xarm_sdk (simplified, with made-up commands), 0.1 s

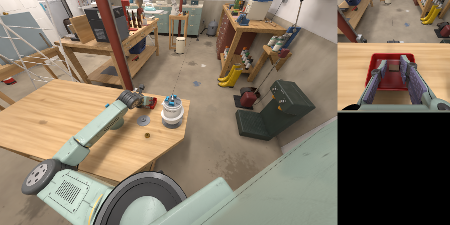R 790 -168 37, 57 -48 -67, -65 -76 0, 33. Base. Camera 226 -36 550, 59 -30 -75, -45 -89 0
arm.set_servo_cartesian([789.9, -168.1, 36.7, 179.9, -48.0, -40.4])
arm.set_gripper_position(235)
base.move(0.0, 0.0, 0.0)

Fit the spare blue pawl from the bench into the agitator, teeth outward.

arm.set_servo_cartesian([789.9, -168.2, 39.7, 179.9, -48.0, -40.3])
arm.set_gripper_position(251)
base.move(0.0, -0.1, 0.0)
